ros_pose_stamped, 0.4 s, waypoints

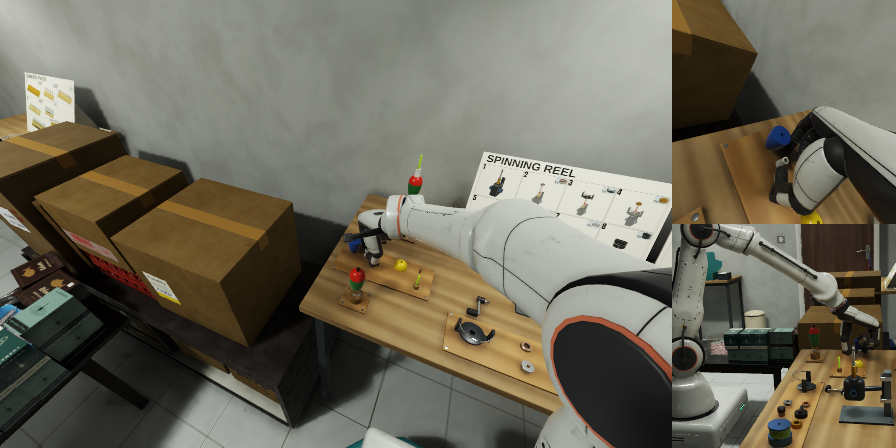R 562 314 13, 3 1 -100, 84 54 3, 11, tips 24 43 155, 25 89 157, 9 62 105, -14 57 94, -31 56 85. Camera 19 190 607, 70 29 -66, 39 -92 0
pose: {position: {x: 0.5621, y: 0.3145, z: 0.0132}, orientation: {x: 0.481, y: 0.877, z: 0.014, w: 0.010}}
gripper: {position: 0.0112}
thumb: {thumb_x: 0.0245, thumb_y: 0.0430, thumb_z: 0.1546}
index: {index_x: 0.0247, index_y: 0.0893, index_z: 0.1566}
middle: {middle_x: 0.0090, middle_y: 0.0618, middle_z: 0.1053}
ring: {ring_x: -0.0142, ring_y: 0.0570, ring_z: 0.0935}
little: {little_x: -0.0306, little_y: 0.0557, little_z: 0.0845}

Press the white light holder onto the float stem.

pose: {position: {x: 0.5618, y: 0.3150, z: 0.0102}, orientation: {x: 0.481, y: 0.876, z: 0.014, w: 0.010}}
gripper: {position: 0.0089}
thumb: {thumb_x: 0.0245, thumb_y: 0.0447, thumb_z: 0.1544}
index: {index_x: 0.0252, index_y: 0.0882, index_z: 0.1567}
middle: {middle_x: 0.0088, middle_y: 0.0616, middle_z: 0.1054}
ring: {ring_x: -0.0141, ring_y: 0.0569, ring_z: 0.0929}
little: {little_x: -0.0296, little_y: 0.0557, little_z: 0.0845}
